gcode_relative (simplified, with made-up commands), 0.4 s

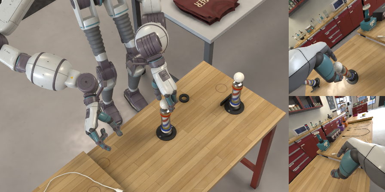R 740 -362 146, 68 36 -64, 47 -88 0, 38, tips 21 18 153, 21 98 155, 9 54 93. L 740 -112 212, 1 0 -100, -100 -9 -1, 37, tips 21 -19 153, 21 -97 155, 9 -55 93. Base. Camera 1676 -664 1565, -57 28 -77, 51 86 -6

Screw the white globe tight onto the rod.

T1 G91 G1 X0.0 Y0.0 Z0.0 A0.0 B0.0 C0.0 S37.7
T2 G91 G1 X-0.3 Y-0.4 Z-1.6 A-0.2 B0.4 C30.3 S27.8
T2 M100 (thumb) 0.2 -6.4 0.0
T2 M100 (index) 1.3 7.2 0.8
